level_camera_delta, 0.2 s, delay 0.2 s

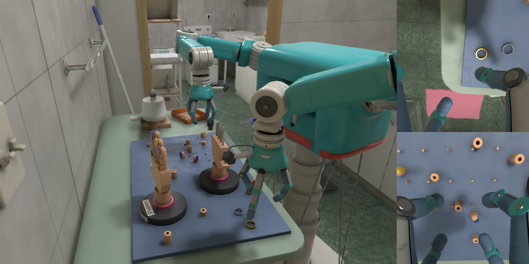R 5 374 951, 0 100 0, -56 0 -83, 60, tips 0 -37 123, 37 0 123, 0 37 123, -37 0 123. L 140 386 520, 1 100 0, -88 1 47, 41, tips 0 28 123, 94 0 111, 0 -27 123, -94 0 111. Base. Camera 526, -1 41 91, 100 1 0

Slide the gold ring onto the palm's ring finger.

R453560547500501500500t500499500i500500500m500501500r500500500 L490563525500484500501t500500500i503500497m500499500r497500497 B500500500
